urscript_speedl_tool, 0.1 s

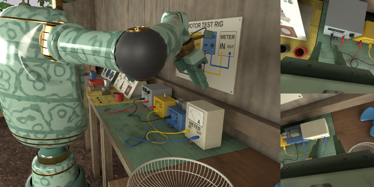R 198 151 694, 48 86 18, 35 0 -94, 34. L -54 249 1249, 48 86 17, 35 0 -94, 34. Base. Camera 406, 0 26 97, 100 0 0

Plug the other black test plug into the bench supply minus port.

speedl(in_tool([0.000, 0.000, 0.000, 0.00, 0.00, 0.00]), a=5) # right
rq_move(176) # right
speedl(in_tool([0.000, -0.008, -0.015, -0.01, -0.01, -0.04]), a=5) # left
rq_move(176) # left
set_base([0.000, 0.000, 0.00])
